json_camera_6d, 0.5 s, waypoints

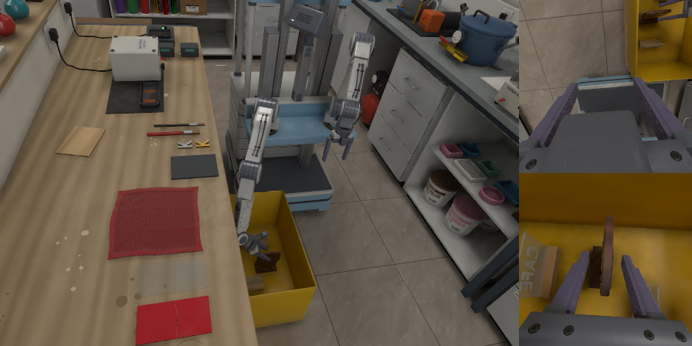R 34 393 1659, 52 49 71, 19 74 -65, 46. L 321 -65 1467, -9 73 68, -97 7 -21, 80. Camera 1607, 9 -72 -68
{"right": {"position": [0.034, 0.393, 1.659], "rotation": [0.836, -0.468, -0.287, 0.190, 0.738, -0.648], "gripper": 0.046}, "left": {"position": [0.321, -0.065, 1.467], "rotation": [0.201, 0.684, -0.701, -0.975, 0.071, -0.211], "gripper": 0.080}}

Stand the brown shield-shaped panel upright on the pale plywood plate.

{"right": {"position": [0.032, 0.413, 1.679], "rotation": [0.837, -0.468, -0.285, 0.190, 0.736, -0.650], "gripper": 0.046}, "left": {"position": [0.321, -0.065, 1.468], "rotation": [0.201, 0.685, -0.701, -0.975, 0.071, -0.211], "gripper": 0.080}}
